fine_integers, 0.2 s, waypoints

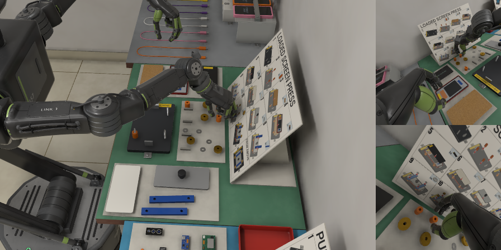R 667 47 35, 0 0 -100, 100 0 0, 29, tips 15 25 124, 24 69 125, 6 69 126, -10 40 66, -21 39 59. L 468 301 158, -7 -32 -95, -98 19 1, 29, tips 15 -25 124, 23 -68 125, 6 -68 125, -10 -40 67, -22 -39 60. Base. Camera 607 -860 934, -3 69 -73, 100 6 1
66740,4682,3537,-22215,-22166,-20,2914,1474,2503,12404,2372,6904,12543,586,6930,12552,-1019,4047,6569,-2126,3890,5940,46790,30112,15775,18231,-22120,3003,2861,1495,-2470,12442,2332,-6823,12492,582,-6839,12485,-997,-4002,6656,-2161,-3906,6011,0,0,0

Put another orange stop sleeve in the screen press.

66735,4739,2199,-22224,-22152,-23,2922,1488,2495,12406,2371,6901,12545,586,6925,12555,-1026,4042,6589,-2103,3955,5866,46811,30118,15767,18229,-22120,3000,2826,1515,-2512,12478,2331,-6843,12496,580,-6859,12492,-1002,-4005,6666,-2139,-3907,6018,1,2,2
